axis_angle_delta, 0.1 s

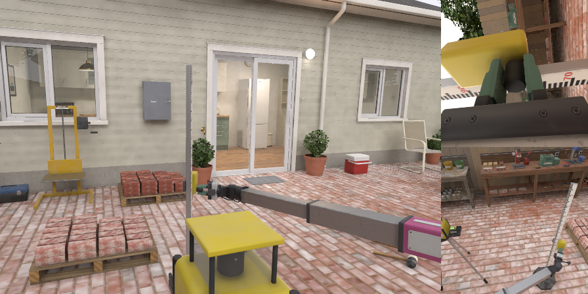R 525 -1280 820, 85 -52 0, 0 0 -100, 26. Camera 1034 312 1335, -36 -92 -16, -93 36 2

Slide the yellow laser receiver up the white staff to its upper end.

position: 0.0 0.0 2.1; rotation: -0.50 0.87 -0.03 0.1; gripper: 2.0
